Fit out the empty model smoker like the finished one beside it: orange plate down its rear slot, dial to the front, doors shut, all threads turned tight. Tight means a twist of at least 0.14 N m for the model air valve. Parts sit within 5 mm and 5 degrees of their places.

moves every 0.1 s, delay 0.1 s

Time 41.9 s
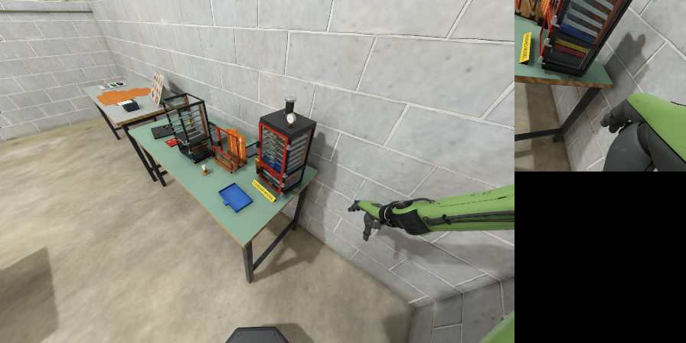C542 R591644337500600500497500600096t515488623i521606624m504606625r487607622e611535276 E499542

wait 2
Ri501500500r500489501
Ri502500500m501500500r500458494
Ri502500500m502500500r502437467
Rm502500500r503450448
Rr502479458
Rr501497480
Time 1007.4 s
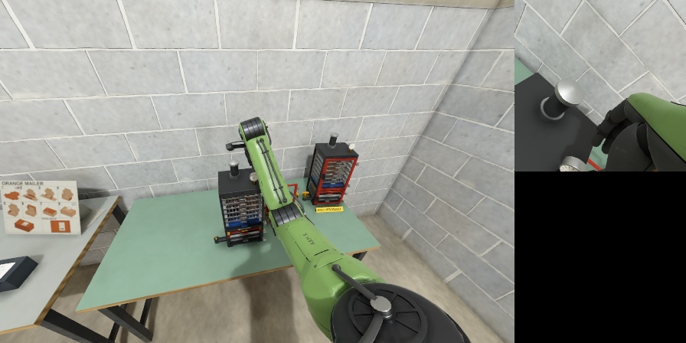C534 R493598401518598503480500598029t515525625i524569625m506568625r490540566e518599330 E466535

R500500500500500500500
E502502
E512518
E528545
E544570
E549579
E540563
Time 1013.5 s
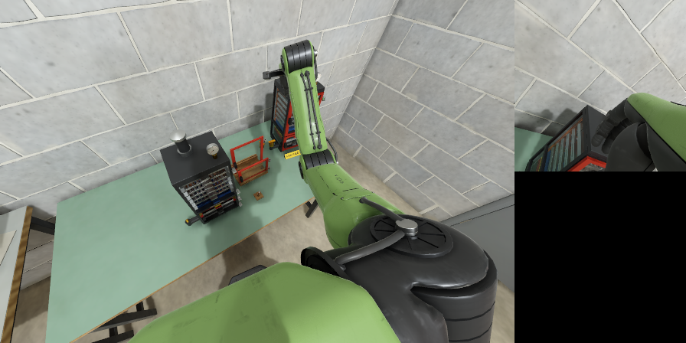C555 R524591407514596525494476597029t515525625i524569625m506568625r490540566e540599322 E478555

R493551487494495496500
R494552485494495496500
R494553482493495496500
R495551480493495497500
R495550479493496497500
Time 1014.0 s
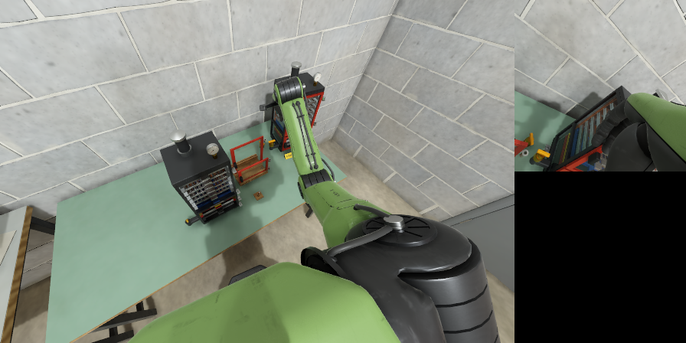C555 R521616400519597516484487598029t515525625i524569625m506568625r490540566e540611312 E478555

R495550479493495497500
R491551482493494498500
R486551487495493498500
R478548496497491500500
R471545503498489500500
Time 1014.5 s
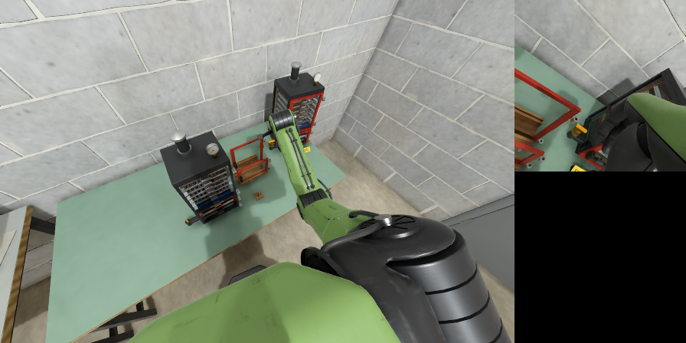C555 R517642390522597507474499597029t515525625i524569625m506568625r490540566e539621301 E478555

R466543505499489501500
R464542503500489501500
R464540499500490501500
R466537497500490501500
R472529495501492501500
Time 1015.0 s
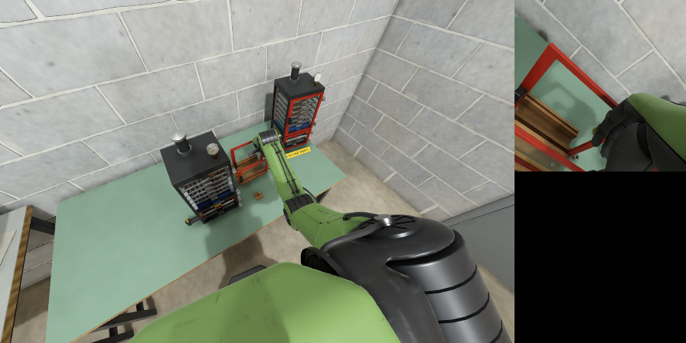C555 R501664391520598509457501590029t515525625i524569625m506568625r490540566e529622298 E478555

R480520496501495501500
R489510497
R495504499500499500500
hold
hold
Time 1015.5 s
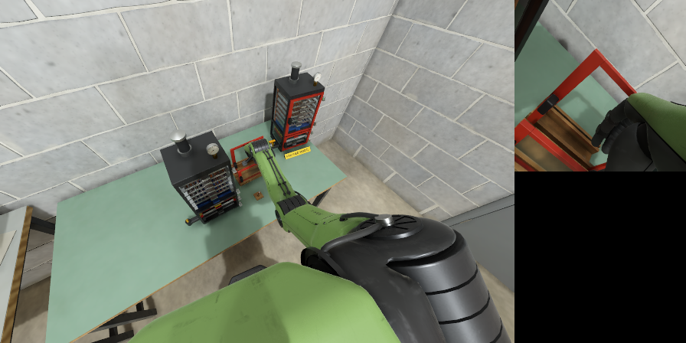C555 R492674390518598511449500586029t515525625i524569625m506568625r490540566e524622297 E478555

hold
R500506499501500501500
R500513499
R500519499
R500519500
R500519500
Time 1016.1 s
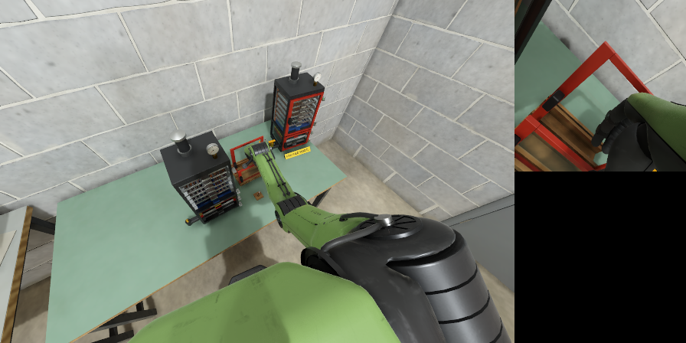C555 R492678390517598512449499586029t515525625i524569625m506568625r490540566e523622297 E478555

R500517500
R499511500
hold
hold
R500500499
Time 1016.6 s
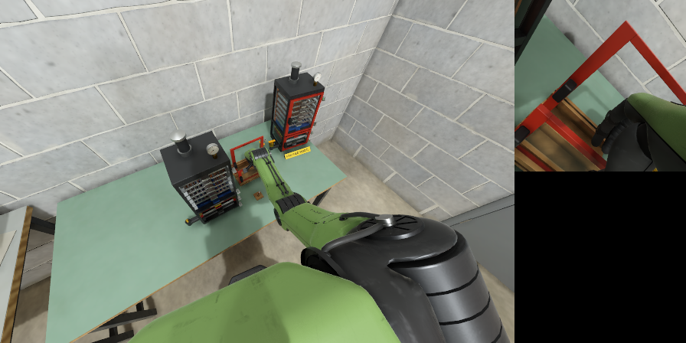C555 R492685390517598512449499586029t515525625i524569625m506568625r490540566e523622298 E478555

Rt500505500i500496500m500496500
Rt500506500i500495500
Rt500506500i500495500m500496500
Rt500505500i500495500m500496500
Rt500505500i500495500m500496500
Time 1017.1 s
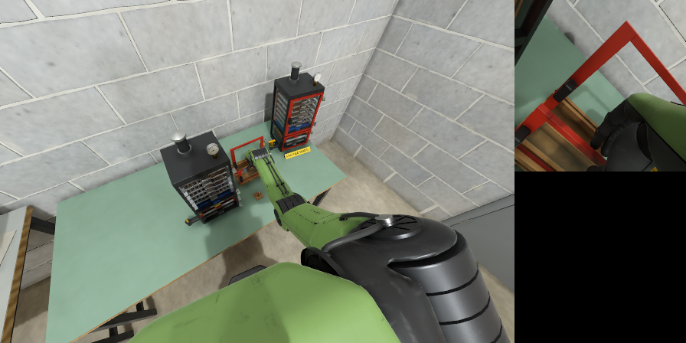C555 R492685389517598512449499586018t515531625i524563625m506564625r490540566e523622298 E478555

Rt500505500i500495500m500496500
Rt500505500i500495500m500496500
Rt500505500i500495500m500496500
Rt500505500i500494500m500495500
Rt500500499i500500499m500495500
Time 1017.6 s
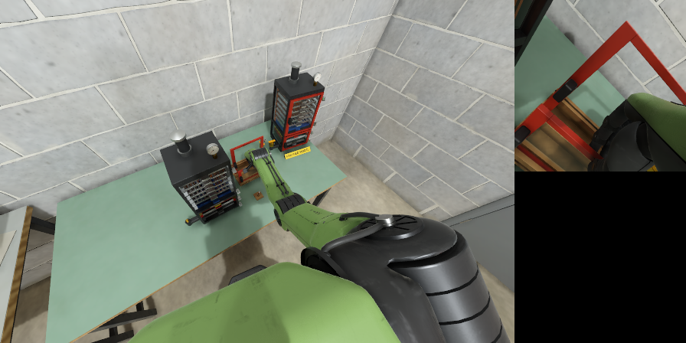C555 R492685390517598512449499586006t515537625i524557626m506558625r490540566e523622298 E478555

Rt500506498i499497499m500499499
Rt501514496i499494498m500497498r500501498
Rt502521493i498491497m500495496r500500497
Rt502521492i498489496m500492496r500500497
Ri497488495m499491495r500500497
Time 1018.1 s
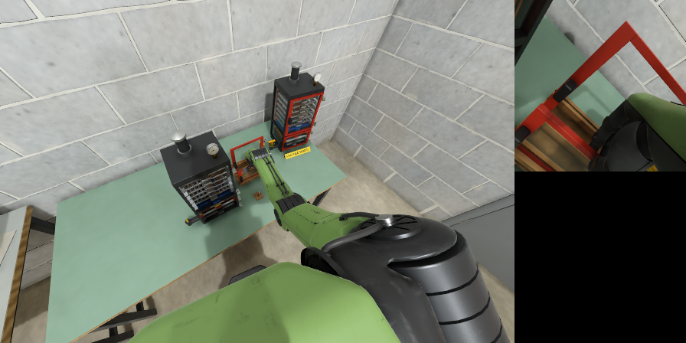C555 R492685390517598512449499586003t515539625i524556626m506557625r490540564e523622298 E478555

Rm499491496r500500497
Rr500500497
hold
Rr500501497
Rr500497499
Ri498491497r500497499
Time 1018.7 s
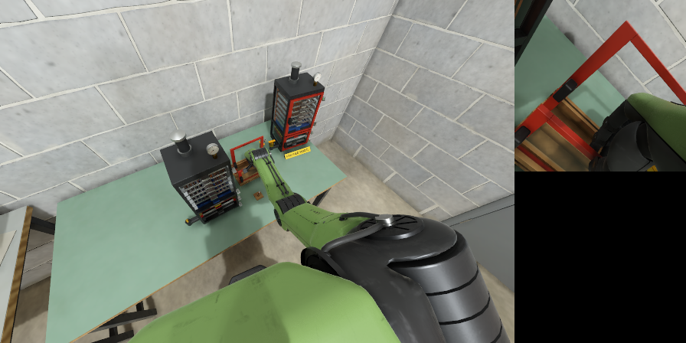C555 R492685389517598512449499586003t515539625i524556626m506556625r490541559e523622298 E478555

hold
hold
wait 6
R500496500
R500493501
R500487502500501500500
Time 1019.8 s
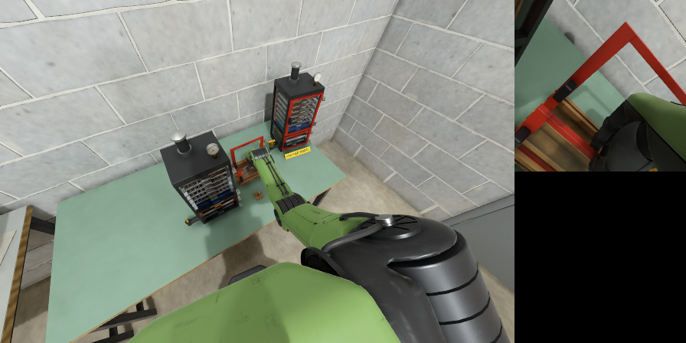C555 R492684389517598511449499586003t515539625i523557626m506557625r490538558e523622297 E478555

R500482502
R500477500
R501476499
R501477499
R501481499
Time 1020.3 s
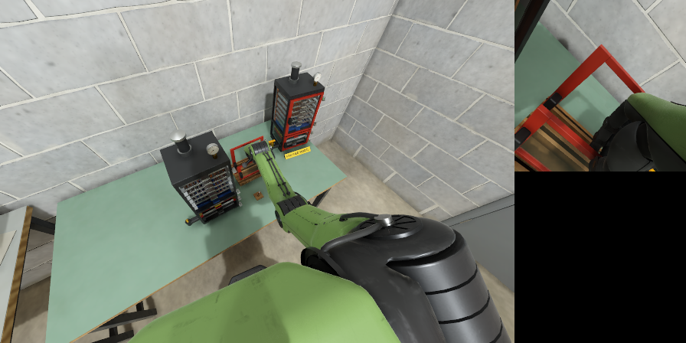C555 R492675390517598511450499586003t515539624i523557626m506557625r490538558e523622297 E478555

R500486499
R500491499
R500495500
hold
R500499500
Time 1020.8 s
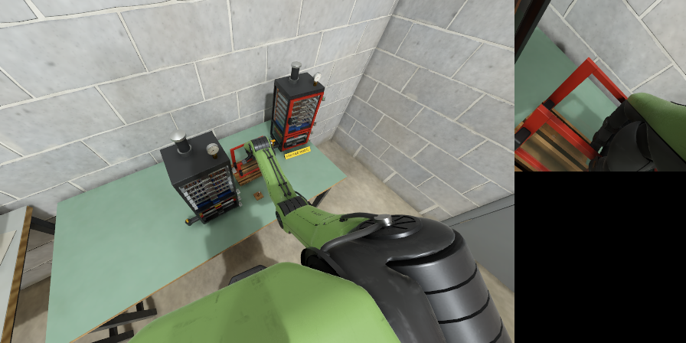C555 R492669389517598511450499586003t515539624i523557626m506557625r490538558e524623296 E478555

hold
hold
R503497500500501500500
R507494500500502500500
R514490499500505501500
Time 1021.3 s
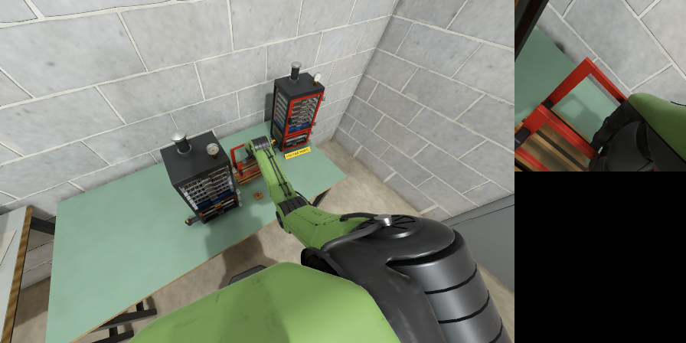C555 R493669390518598511451499587003t515539624i523557626m506557625r490538558e524623296 E478555

R519485498499507501500
R527478496499510501500
R532472494499512501500
R536469490500514501500
R537466487500514501500
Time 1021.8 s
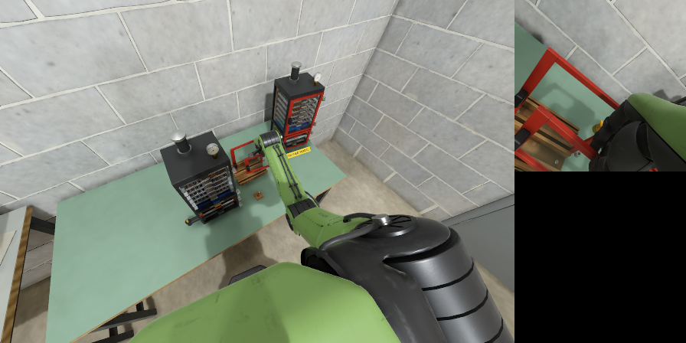C555 R505659387517598507465499594003t515539624i523557626m506557625r490538558e532624295 E478555

R533469481500513501500
R526475476500511501500
R517486471
R508497467
R499509463499496500500
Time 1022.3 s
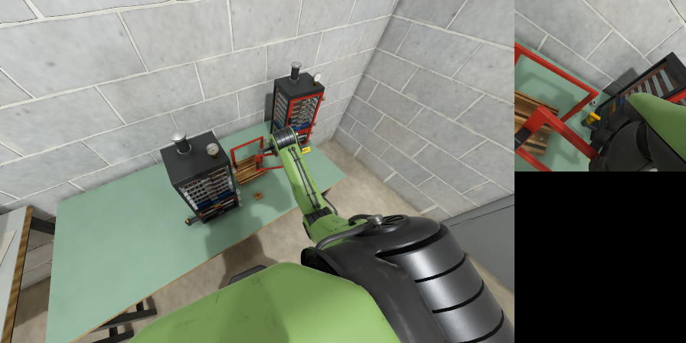C555 R518647376517598505482498598003t515539624i523557626m506557625r490538558e544627290 E478555

R491518460499492500500
R486524458499489500500
R484527456499488500500
R483527454499488500500
R484525453499488501500
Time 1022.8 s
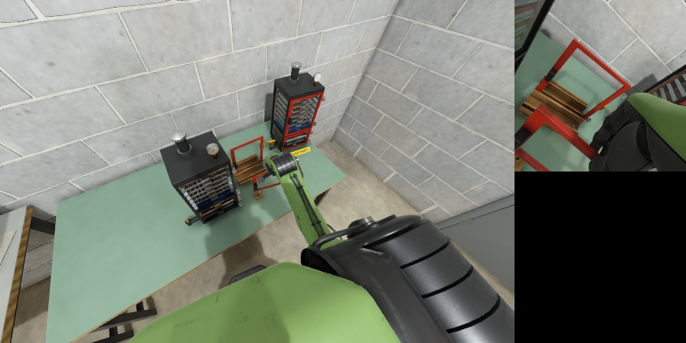C555 R513658355516598507467499594003t515539624i523557626m506557625r490538558e547633270 E478555

R486521451500489501500
R487518451500489501500
R489514453500491501500
R492511457501492501500
R494507465501494501500
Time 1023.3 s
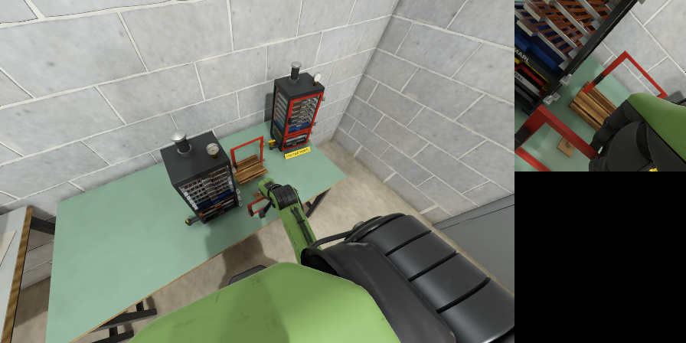C555 R507667331513599510450498587003t515539624i523557626m506557625r490538558e545635244 E478555

R496504473500496501500
R497502482500497500500
R498501489
R499500495
hold
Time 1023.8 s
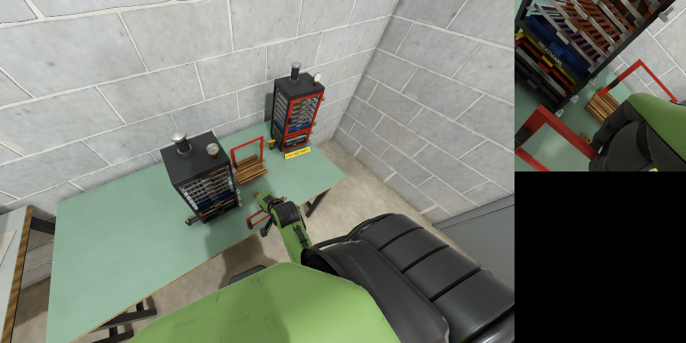C555 R506669321512599512445497583003t515539624i523557626m506557625r490538558e544633230 E478555

hold
hold
B500500505
B499500518
B499500538
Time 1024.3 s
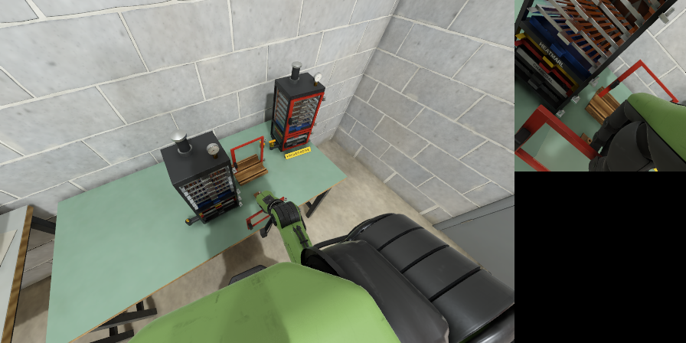C555 R506669320512599511445497583003t515539624i523557626m506557625r490538558e544633229 E478555

R499500500 B499500554
R498500500 B499500563
R498500500500500500500 B498500562
B498500553
B499500536
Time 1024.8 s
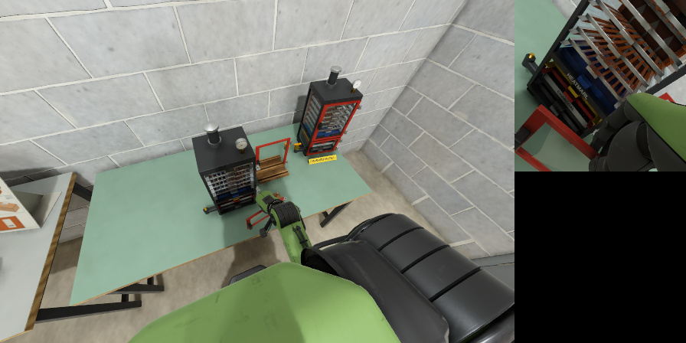C555 R506669320512599511445497583003t515539624i523557626m506557625r490538558e544633229 E478555

R501499499 B499500517
R501499500 B496500513
B491500525
B484499545
B480499559
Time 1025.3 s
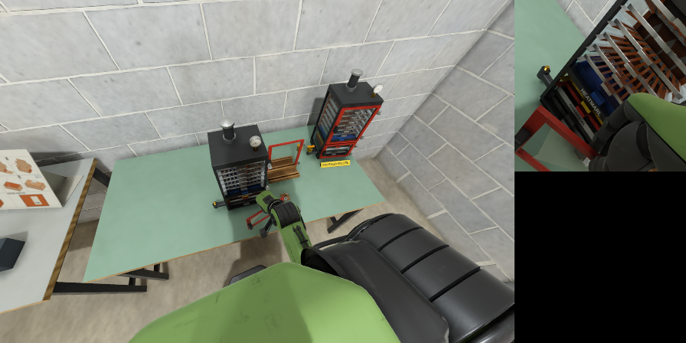C555 R506669320512599511445497583003t515539624i523557626m506557625r490538558e543632229 E478555

B478499563
B480499557
B484499546
B491500527
hold
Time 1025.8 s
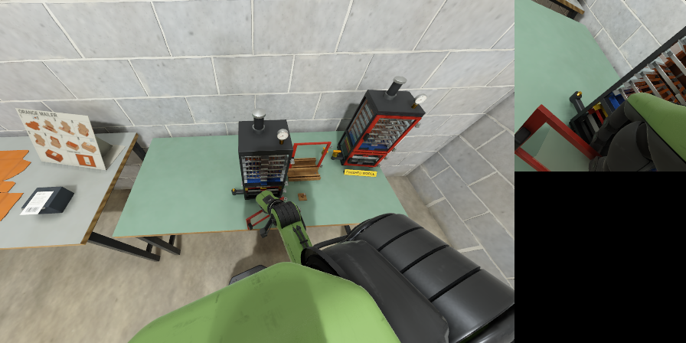C555 R506669321512599512445497583003t515539624i523557626m506557625r490538558e543633230 E478555

hold
hold
hold
hold
R500501503
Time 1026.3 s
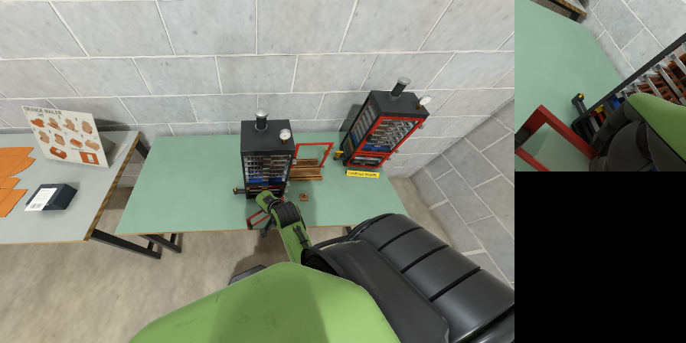C555 R506669320512599511445497583003t515539624i523557626m506557625r490538558e544633230 E478555

R501503507500501500500
R501506511500502500500
R502507513500502500500
R503507515500502500500
R503507514500502500500
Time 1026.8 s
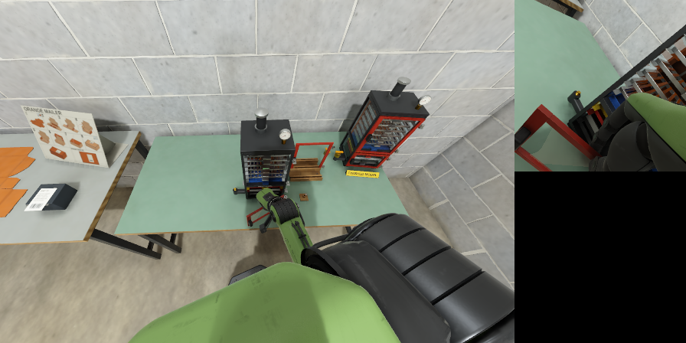C555 R507672325512599511447497585003t515539624i523557626m506557625r490538558e544633233 E478555

R502505512500502500500
R502503508
R501501505501501500500
hold
hold
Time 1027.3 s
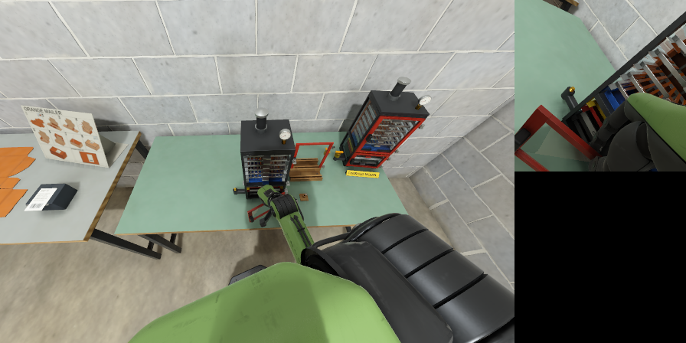C555 R508674330513599511449497586003t515539624i523557626m506557625r490538558e546634238 E478555

R500500499
hold
hold
hold
hold
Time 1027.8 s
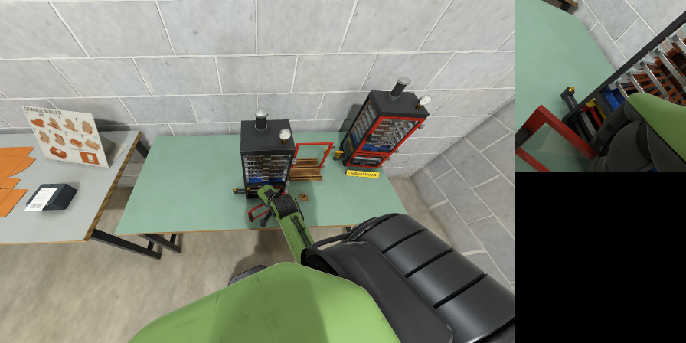C555 R508674329513599511449497586003t515539624i523557626m506557625r490538558e546634238 E478555

hold
hold
hold
hold
hold
hold
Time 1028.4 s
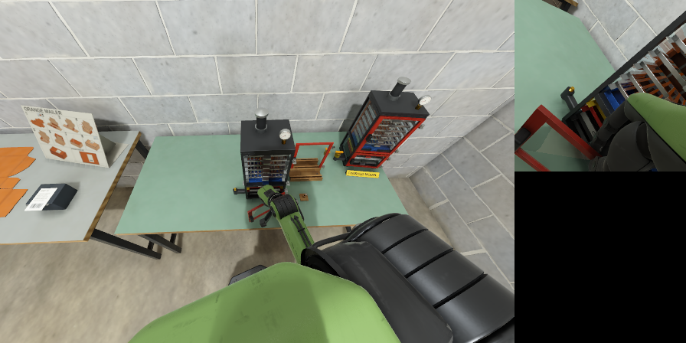C555 R508674329513599511449497586003t515539624i523557626m506557625r490538558e546634238 E478555

R499500502
R500500505500501500500
R500500509500502500500
R501501513500502500500
R501501516500503501500
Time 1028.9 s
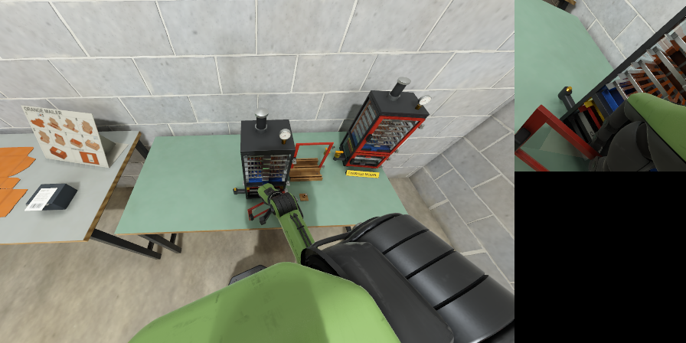C555 R508674332512599511451497587003t515539624i523557626m506557625r490538558e546634240 E478555

R501500518500503501500
R501499516501503501500
R501499514
R501500510500502500500
R501500507500501500500
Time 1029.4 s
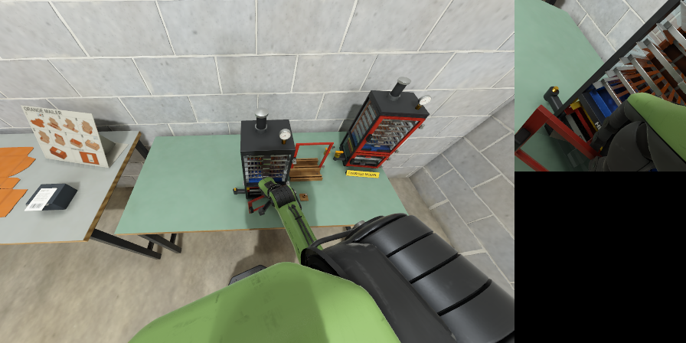C555 R508674340512599511455495589003t515539624i523557626m506557625r490538558e546635247 E478555

hold
hold
R500499500
hold
hold
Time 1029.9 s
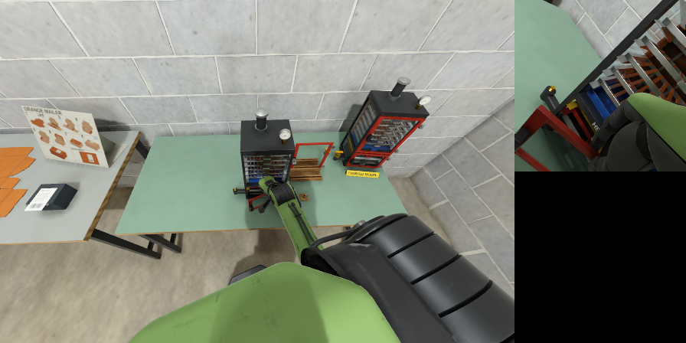C555 R508675341512599511455495589003t515539624i523557626m506557625r490538558e546635249 E478555

R500501500
R500504500
R500506499
R500506499
R500505500
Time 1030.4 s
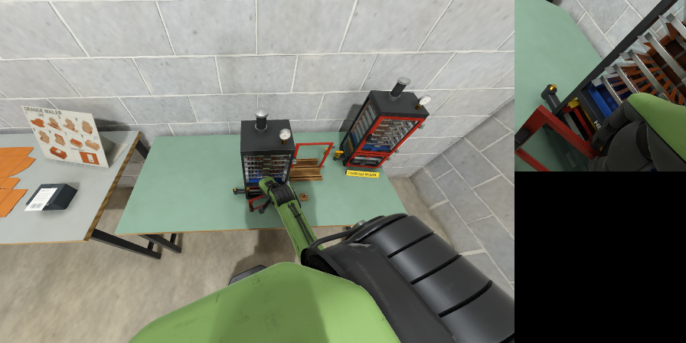C555 R508677341512599511455495589003t515539624i523557626m506557625r490538558e546635249 E478555

R500505500
R500504500
hold
hold
hold
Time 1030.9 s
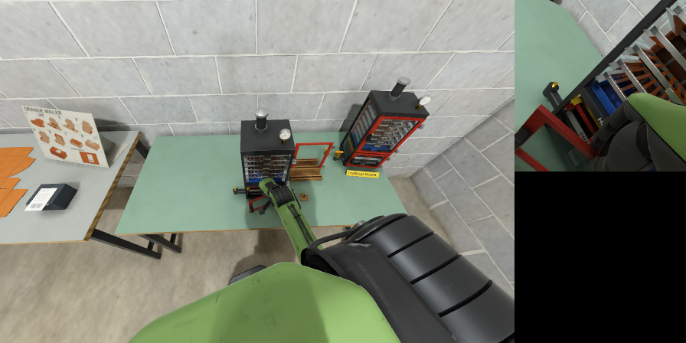C555 R509679341512599511455495589003t515539624i523557626m506557625r490538558e546635249 E478555

hold
hold
R499504499
R499508499
R500507499
hold
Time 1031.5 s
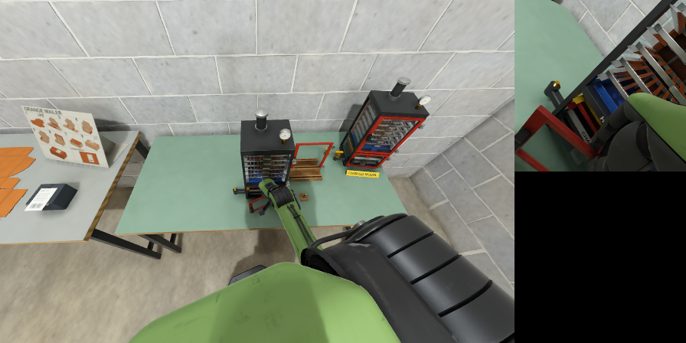C555 R508680341512599511455495589003t515539624i523557626m506557625r490538558e545635249 E478555

hold
hold
R499500500t501510497i499495499m500495498
Rt499500500i500499500m500499500
Rt500498500i500501500m500501500
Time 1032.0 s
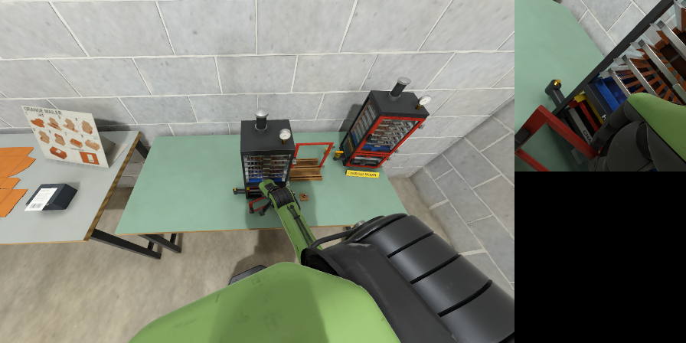C555 R509681341512599511455495589003t515539625i523557626m506557625r490538558e546635248 E478555

Rt500498500i500503500m500503500
Rt500497500i500505500m500504500
Rt500493500i500508500m500508500r500500502
Rt500491500i500508499m500507500r500501504
Ri500505499r500502506
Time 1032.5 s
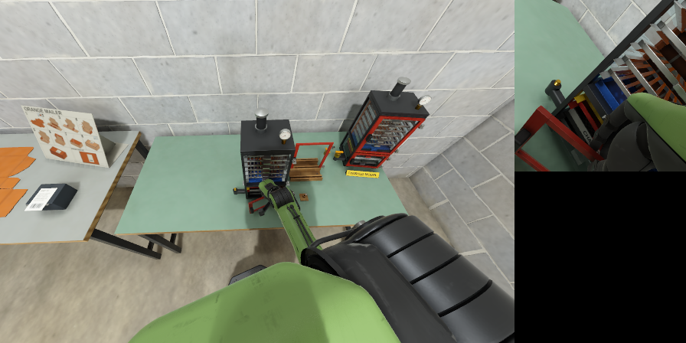C555 R508681341512599511455495589014t514534625i523562627m506562625r490538559e545635249 E478555

Ri500502499
Rr500501504
Rr500501502
hold
hold
hold
